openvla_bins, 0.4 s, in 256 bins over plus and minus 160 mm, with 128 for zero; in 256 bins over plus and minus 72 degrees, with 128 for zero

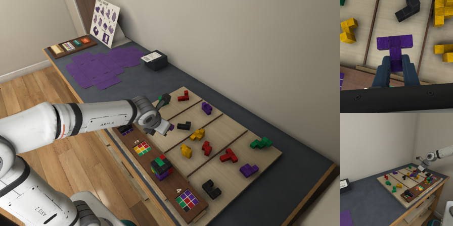R -30 62 825, 23 31 92, 81 46 -36, 18. Camera 725, -6 -72 -69

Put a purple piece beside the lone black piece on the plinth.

92 118 136 141 124 190 24
